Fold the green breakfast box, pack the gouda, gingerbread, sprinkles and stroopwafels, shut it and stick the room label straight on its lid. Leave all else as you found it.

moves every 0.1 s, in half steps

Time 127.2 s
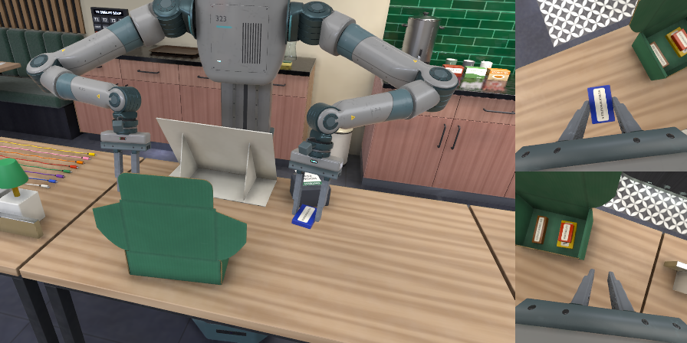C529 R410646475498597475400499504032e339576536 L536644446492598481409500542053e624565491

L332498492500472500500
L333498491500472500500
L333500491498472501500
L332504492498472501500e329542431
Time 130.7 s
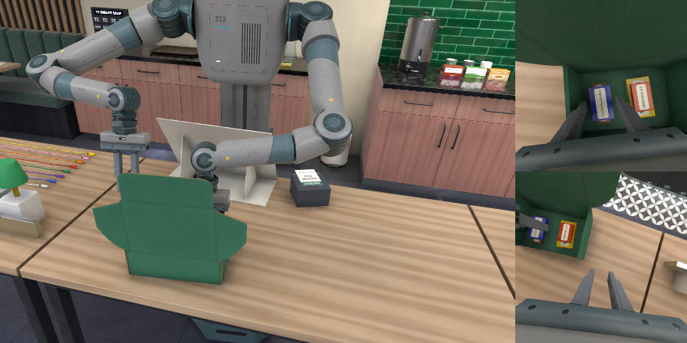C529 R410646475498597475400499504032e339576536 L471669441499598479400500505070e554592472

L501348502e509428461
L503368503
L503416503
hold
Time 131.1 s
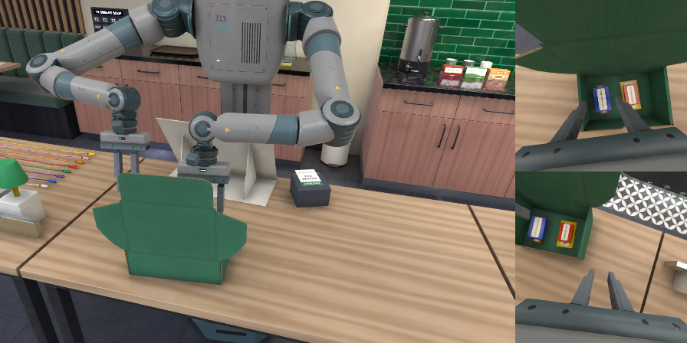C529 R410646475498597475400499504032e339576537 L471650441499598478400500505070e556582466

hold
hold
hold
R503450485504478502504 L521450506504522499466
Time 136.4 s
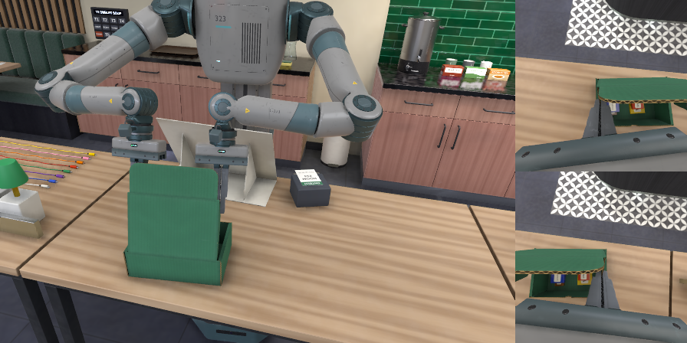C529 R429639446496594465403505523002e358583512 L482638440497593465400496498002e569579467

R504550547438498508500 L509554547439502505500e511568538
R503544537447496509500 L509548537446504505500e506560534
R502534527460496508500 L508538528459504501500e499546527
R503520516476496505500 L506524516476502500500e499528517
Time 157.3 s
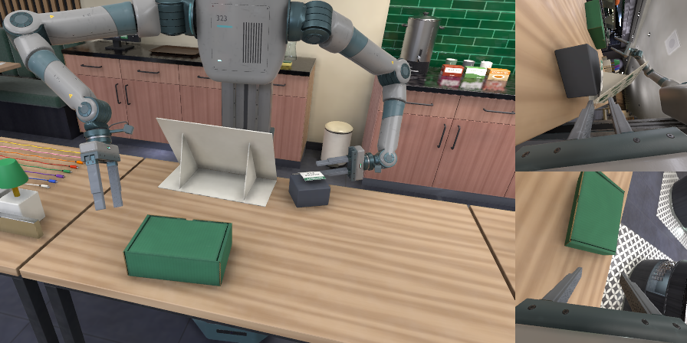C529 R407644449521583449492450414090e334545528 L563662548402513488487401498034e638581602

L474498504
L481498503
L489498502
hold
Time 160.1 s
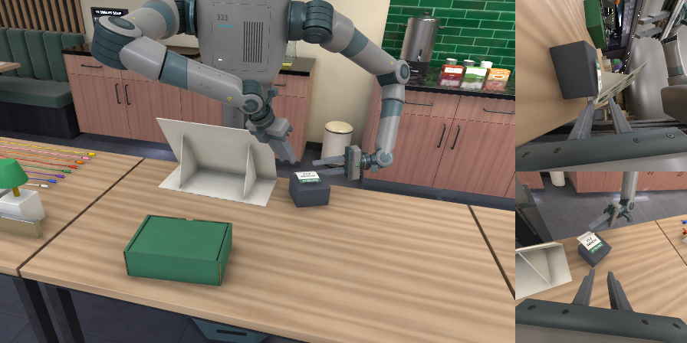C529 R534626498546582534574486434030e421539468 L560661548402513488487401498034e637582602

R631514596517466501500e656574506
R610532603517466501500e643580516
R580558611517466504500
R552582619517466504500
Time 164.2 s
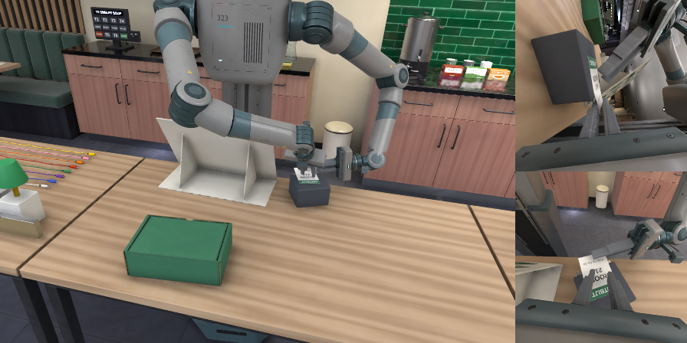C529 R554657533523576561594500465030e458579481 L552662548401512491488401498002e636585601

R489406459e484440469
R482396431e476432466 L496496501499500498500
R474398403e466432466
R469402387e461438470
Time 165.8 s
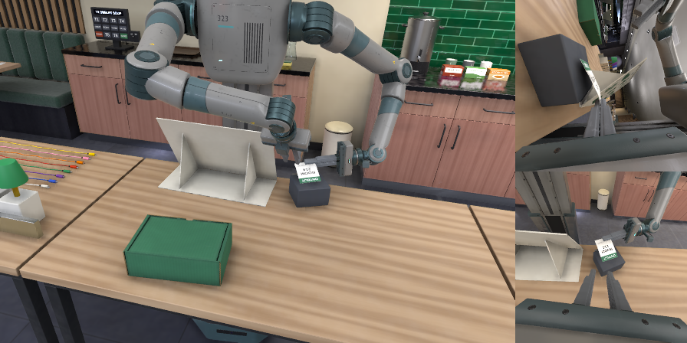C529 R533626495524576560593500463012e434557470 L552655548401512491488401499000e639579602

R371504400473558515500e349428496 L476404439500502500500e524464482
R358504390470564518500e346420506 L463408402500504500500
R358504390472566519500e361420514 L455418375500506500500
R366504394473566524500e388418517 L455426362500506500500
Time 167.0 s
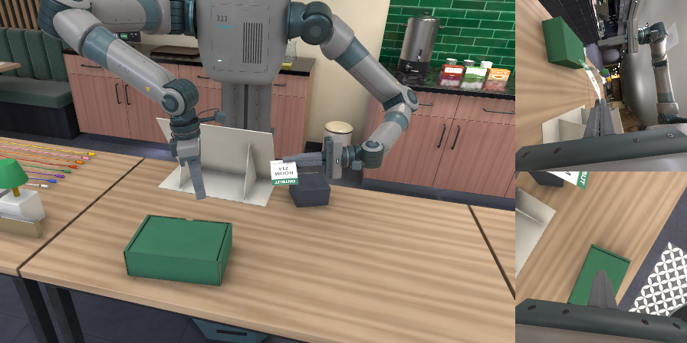C529 R467629442512599500509499400000e390525475 L523627491401512500488401500000e634601563

R402502423497546527500e513484497 L383500387499504498500
R445500461e509492498 L383502392499506498500
Re506500498 L378510402499506498500
L373520414500506497500
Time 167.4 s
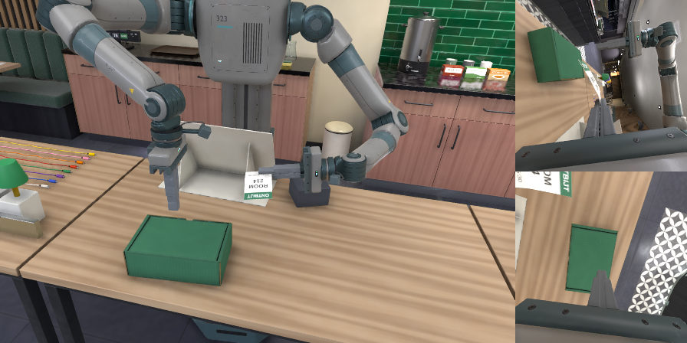C529 R455630432500600498489498401000e391522475 L505627473401512504488401501000e619613541

R498498504498500501500 L363536428500504497500
L357546439499504498500
L354554447499504498500
L353558452499506498500
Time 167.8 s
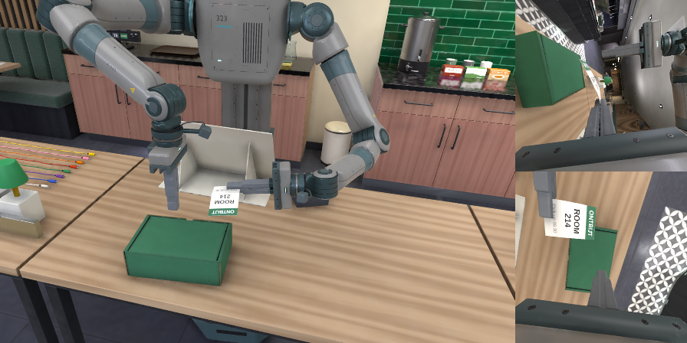C529 R454630432500600497489497401000e391523475 L482634461401512507488401501000e599622525

R500498503 L353558455
L360556457502504499500
L399540471
L444522485500502497500
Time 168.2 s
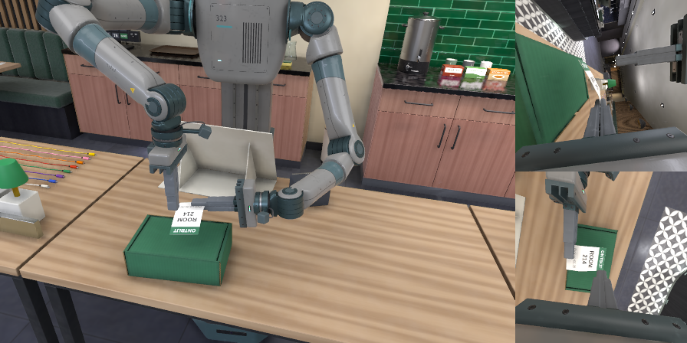C529 R454630432500600497489497401000e391522475 L460643454401511510489401501000e577626515

hold
L498500501499500498500
hold
hold
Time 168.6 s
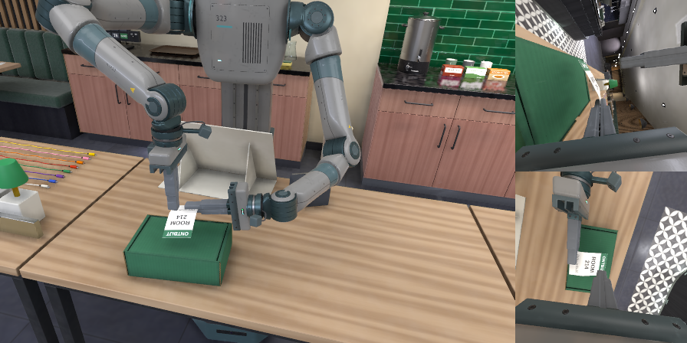C529 R454630432500600497489497401000e391522475 L457644453401512511488401501000e575626514

hold
R500536503 L498520504
R503572503 L497540505
R503598503e519568489 L497552505
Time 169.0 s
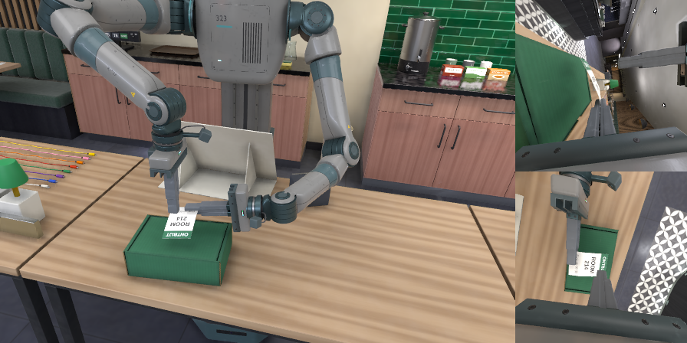C529 R454634432500600498489498401000e392526475 L457646453401513511488401501000e574627514

R503598503e524566488 L497550503
R501586502 L498544501
R501574504 L500540503500498500500
R500548503 L500528503
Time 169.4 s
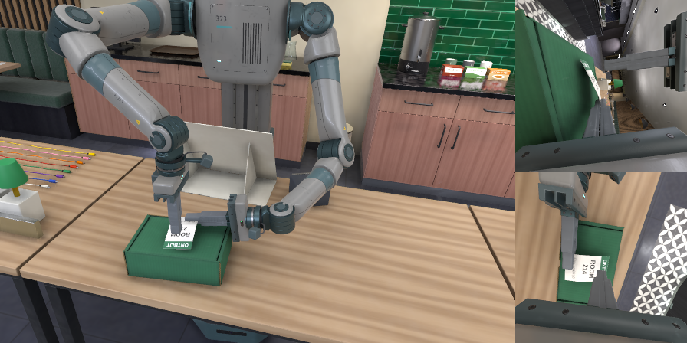C529 R455650432500600498489498401000e395535473 L457654453401512510488401501000e571629515

L500514503
hold
R500500503 L501498502
hold
hold
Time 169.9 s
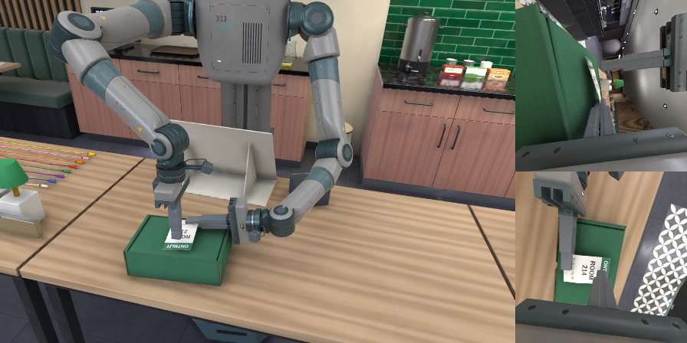C529 R455653432500600497489497401000e396538473 L457656453401512510488401501000e570629516

hold
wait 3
R501516502
R501534502
R501540504
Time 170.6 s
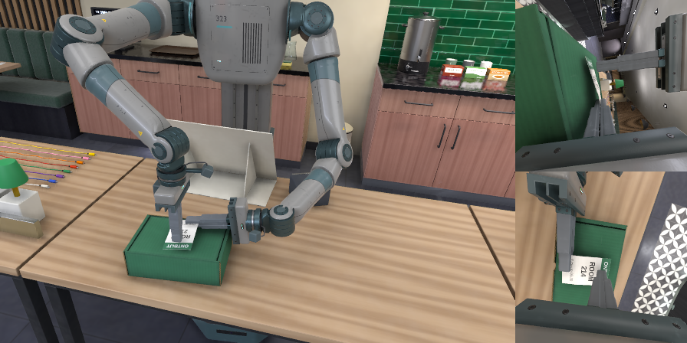C529 R455656432500600498489498401000e396540473 L457656453401512510488401501000e570629516

R500534503 L500498503500500500510
R500524503
R500520503 L500498503
hold
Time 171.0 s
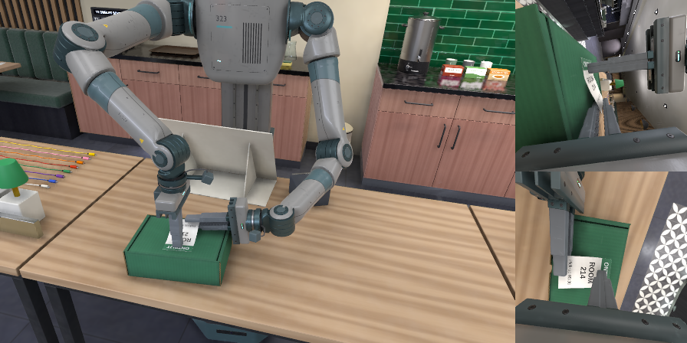C529 R455660432500600497489497401000e397543473 L457656453401512510488401501010e570629516

R501510502 L503498500
L519496497
L539492496
L553486494e540488497
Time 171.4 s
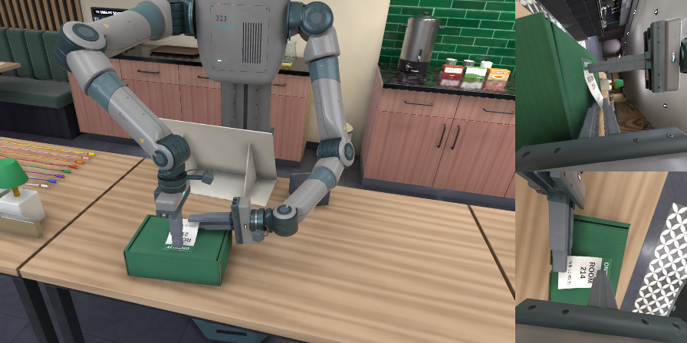C529 R455660432500600497489497401000e397544473 L460656453401512510488401501010e571629516

R500506503 L557480496
R500490503 L551466495
R502474509e499478498 L540454497
R504472539 L524460500
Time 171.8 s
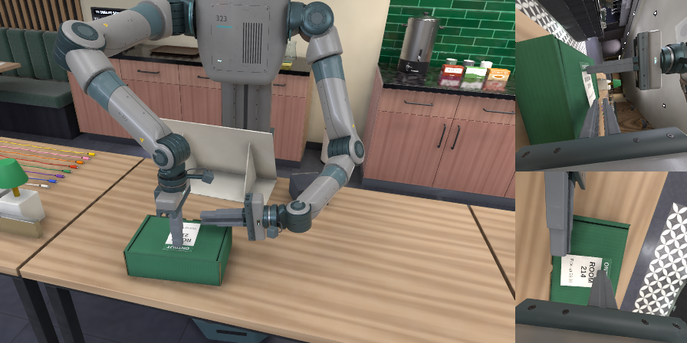C529 R455658432500600498489498401000e397543473 L468650452401512510488401501010e579627516

R506478569e477482507 L511474504
R506500569e472510511
R503514543e479530510
R500524516
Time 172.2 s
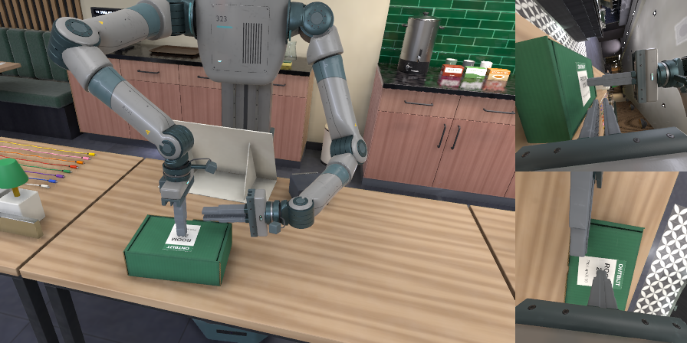C529 R456658441500600497489497401000e393542474 L469648452401512510488401501010e581626516

R500528506
R501520502
R501506502 L501498502
R500490503
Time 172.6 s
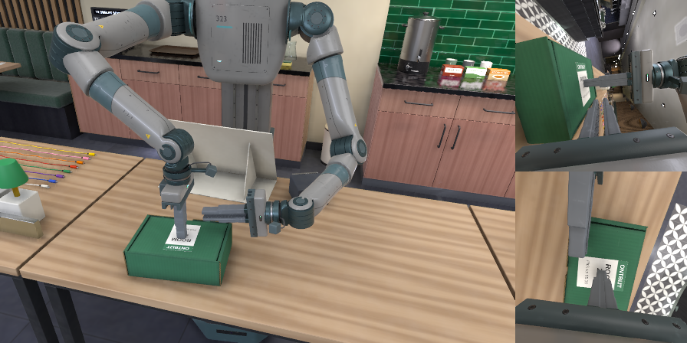C529 R456660441500600497489497401000e393544474 L469648452401512510488401501010e581626516

R502474509
R504472539
R506480569
R506500569
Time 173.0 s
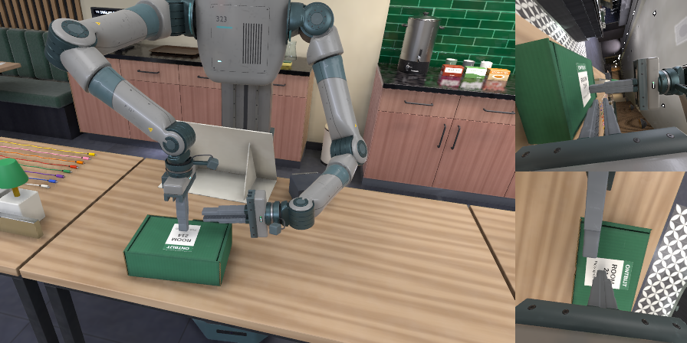C529 R457657447500600497489497401000e391542475 L469649452401512510488401501010e581626516

R504516544
R502524517
R501528504e513518497
hold
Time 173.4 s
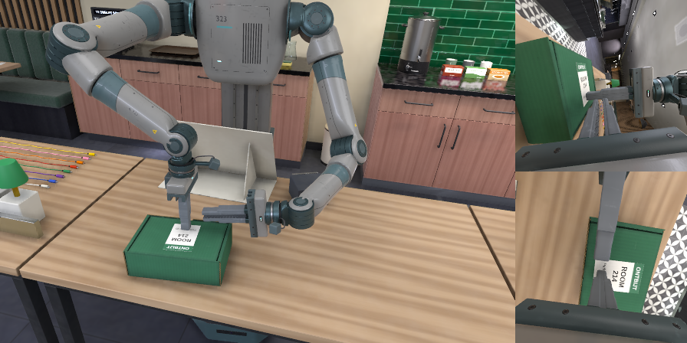C529 R457660451500600497489497401000e391544475 L469649452401512510488401501010e581626516

R500510503
hold
hold
hold
hold
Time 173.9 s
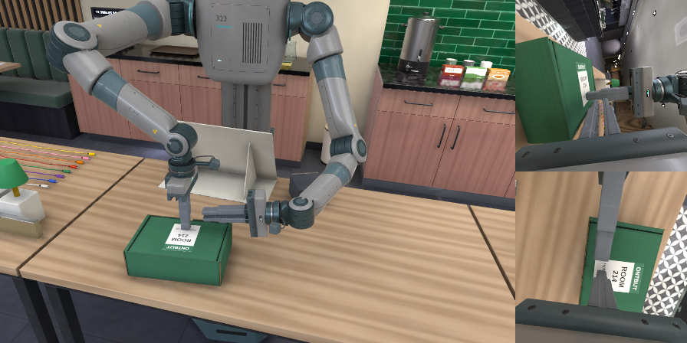C529 R457660451500600497489497401000e391544475 L469648452401512510488401501010e581626516

hold
L500498500
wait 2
R497474503500500500540 L500460500500500500540
R493436504500500500540 L500420500
R481398503500500500538 L500386500
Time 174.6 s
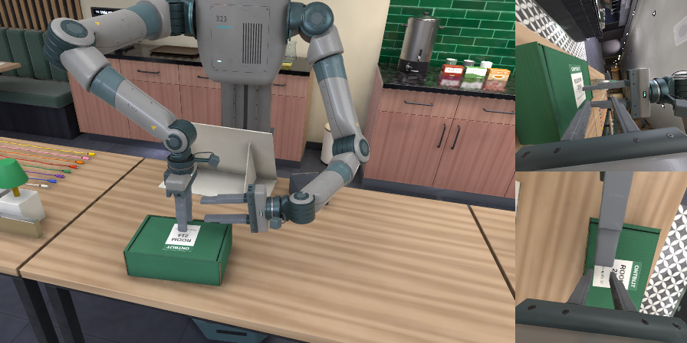C529 R456656451500600497489497401050e390542475 L469642451401513510488401501050e583625516

R473380505e456416517 L501382504e524482485
R463376509e452414523 L501414507e526476478
R463384509e456418525 L500452506
R471416506
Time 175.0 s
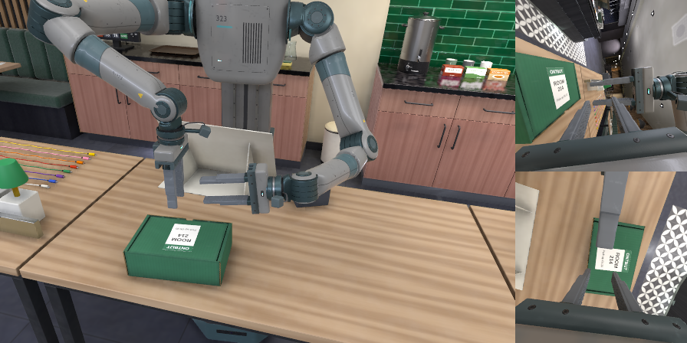C529 R451636452500600497489497401051e383528479 L469628452401513510487401501050e588621513

hold
R494484502
hold
hold
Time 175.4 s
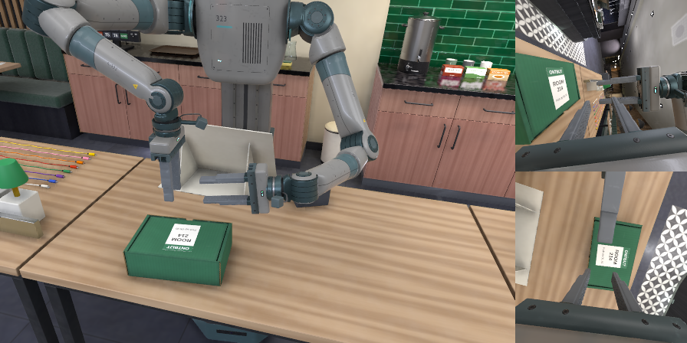C529 R450633452500600497490497401051e380524480 L469628452401512510488401501050e588621512

hold
L500498503
hold
L500498503
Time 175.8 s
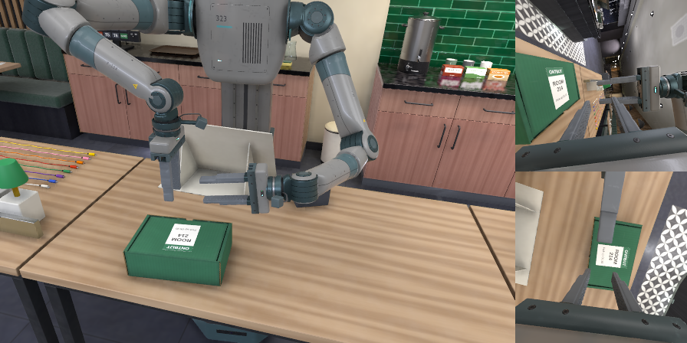C529 R449633452500600497489497401051e380524480 L469628452401512510488401501050e588621512

hold
hold
hold
hold
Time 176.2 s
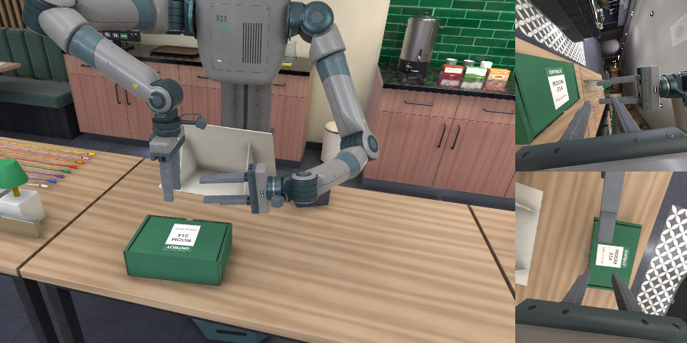C529 R449633452500600497489497401051e380524480 L469628452401512510488401501050e588621512

done
